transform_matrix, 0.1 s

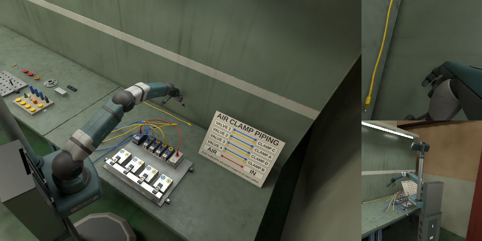R 831 221 194, 50 -39 -77, 47 87 -13, 43, tips 15 7 120, 15 87 121, 7 43 74. Base. Camera 44 -645 1156, 48 53 -70, 79 -60 9
matrix: -0.723 0.471 0.505 0.831 0.299 0.873 -0.386 0.221 -0.622 -0.128 -0.772 0.194; gripper: 0.043; thumb: 0.015 0.007 0.120; index: 0.015 0.087 0.121; middle: 0.007 0.043 0.074
base: 0.000 0.000 0.000

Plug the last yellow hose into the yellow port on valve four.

matrix: -0.726 0.464 0.508 0.833 0.294 0.876 -0.382 0.224 -0.622 -0.128 -0.772 0.140; gripper: 0.044; middle: 0.007 0.043 0.073
